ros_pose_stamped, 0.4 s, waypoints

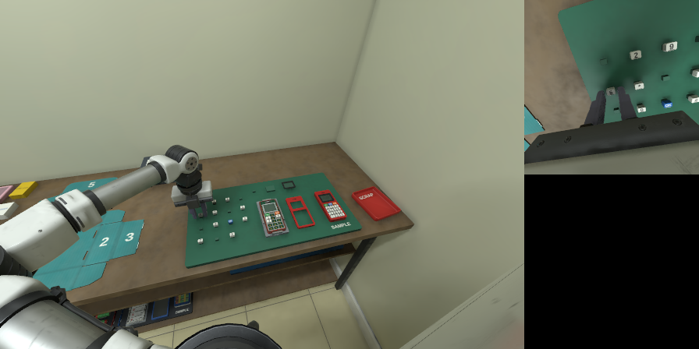R 709 -7 37, -1 0 -100, -18 -98 0, 23. Base. Camera 248 -33 568, 69 -30 -66, -40 -92 0
pose: {position: {x: 0.7095, y: -0.0067, z: 0.0366}, orientation: {x: 0.996, y: -0.089, z: -0.003, w: 0.000}}
gripper: {position: 0.0231}
base: {forward: 0.0000, left: 0.0000, turn_left: 0.000}

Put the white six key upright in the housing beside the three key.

pose: {position: {x: 0.7094, y: -0.0066, z: 0.0349}, orientation: {x: 0.996, y: -0.089, z: -0.002, w: 0.000}}
gripper: {position: 0.0121}
base: {forward: 0.0000, left: 0.0001, turn_left: 0.000}
